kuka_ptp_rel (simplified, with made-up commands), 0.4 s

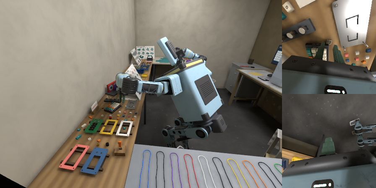R joints 158 71 -98 104 -74 109 138, 461 -413 192, -1 0 -100, -98 22 1, 0. L joints 14 109 17 117 96 -83 131, 427 463 51, -3 16 -99, -99 -13 1, 28. Torso joints 248. Base. Camera -435 1009 645, 66 -60 -46, -68 -74 -1

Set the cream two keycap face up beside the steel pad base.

L: PTP_REL {A1 -2.77, A2 0.14, A3 -0.49, A4 0.40, A5 -1.68, A6 2.82, A7 1.05}
